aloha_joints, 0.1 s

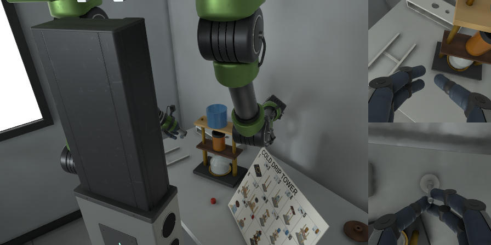R joints -3 21 61 37 -62 97, 643 -144 866, 16 -8 -98, -33 -94 2, 0, tips 0 -6 144, 12 10 146, -12 1 145. L joints 5 -27 122 46 -72 66, 421 170 971, 57 0 -82, 0 -100 0, 12, tips 0 15 145, 12 -14 146, -12 -14 147. Torso joints 767. Base. Camera -574 -484 1690, 74 46 -48, 48 -87 -10
[0.092, -0.463, 2.137, 0.799, -1.251, 1.156, 0.10, 0.000, 0.015, 0.145, 0.012, -0.014, 0.146, -0.012, -0.014, 0.147, -0.055, 0.365, 1.068, 0.638, -1.086, 1.691, 0.00, 0.000, -0.006, 0.144, 0.012, 0.010, 0.146, -0.012, 0.001, 0.145, 0.767, 0.000, 0.000, 0.000]

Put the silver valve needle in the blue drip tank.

[0.092, -0.463, 2.137, 0.798, -1.251, 1.156, 0.10, 0.000, 0.016, 0.145, 0.012, -0.015, 0.147, -0.012, -0.015, 0.147, -0.058, 0.341, 1.211, 0.605, -1.181, 1.772, 0.00, 0.000, 0.003, 0.140, 0.012, 0.000, 0.142, -0.012, -0.003, 0.142, 0.767, 0.000, 0.000, 0.000]
